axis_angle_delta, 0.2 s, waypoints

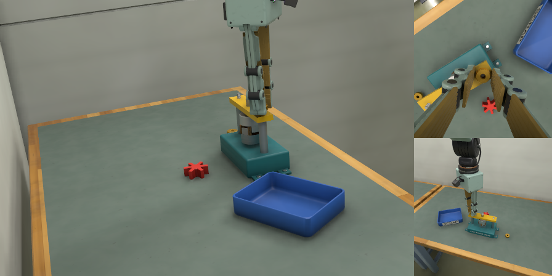R 780 -1 163, 0 0 -100, 64 77 0, 33. Camera 1197 1045 510, -25 -90 -35, -95 30 -10

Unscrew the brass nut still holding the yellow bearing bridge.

rotation: 0.00 0.00 -1.00 21.5
